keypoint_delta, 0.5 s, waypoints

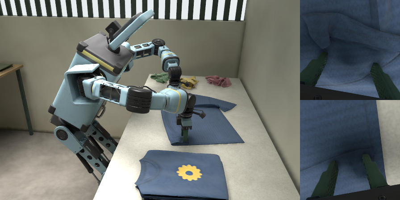R 181 722 1139, 1 100 0, 6 0 -100, 44. L 163 723 1576, 1 100 2, -47 2 -88, 76. Base. Camera 1540, 0 41 91, 100 0 0

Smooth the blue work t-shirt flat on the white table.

R496503500500501499499501499 L500503500500499500500499500
